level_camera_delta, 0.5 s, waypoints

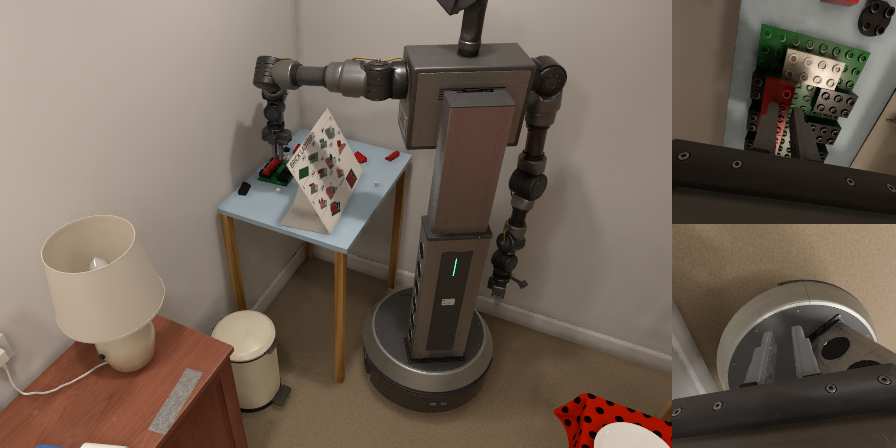R 629 1591 1443, 1 99 -16, -38 -15 -91, 20. L -236 1185 1882, 0 100 0, 93 0 -36, 15. Base. Camera 2042, 0 63 77, 100 0 0

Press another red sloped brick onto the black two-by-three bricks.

R499500500 L553485533500512500540
